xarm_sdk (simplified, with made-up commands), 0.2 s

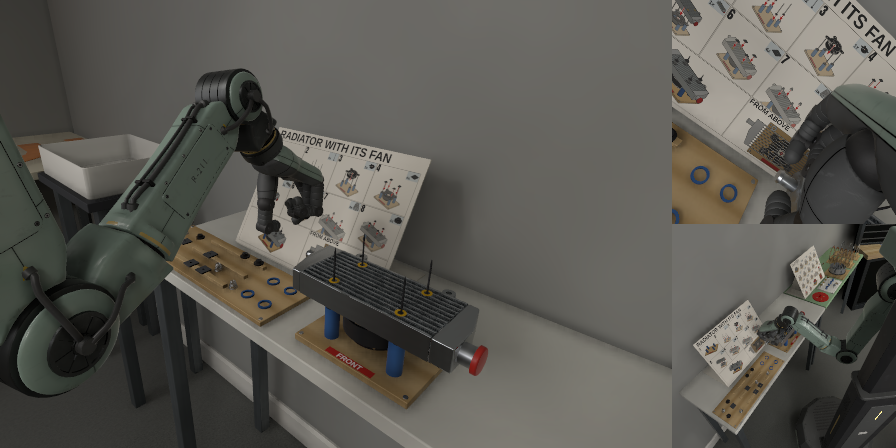R 263 449 143, 0 -3 -100, 60 80 -2, 19, tips 22 29 129, 23 81 130, 8 53 90, -14 48 80. Base. Camera 384 -228 445, -5 92 -39, 100 7 4
arm.set_servo_cartesian([263.1, 448.9, 142.6, -178.8, 1.1, 143.3])
arm.set_gripper_position(137)
arm.move_thumb(22.4, 29.0, 128.7)
arm.move_index(23.2, 80.7, 130.4)
arm.move_middle(7.7, 52.6, 89.6)
arm.move_ring(-13.9, 48.3, 80.1)
base.move(0.0, 0.0, 0.0)

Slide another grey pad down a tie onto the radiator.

arm.set_servo_cartesian([231.8, 469.7, 123.7, -179.0, 0.5, 143.7])
arm.set_gripper_position(101)
arm.move_thumb(22.3, 30.4, 128.2)
arm.move_index(23.4, 77.5, 129.8)
arm.move_middle(7.7, 52.5, 90.1)
arm.move_ring(-13.9, 48.3, 79.6)
base.move(-0.2, 0.0, 0.0)
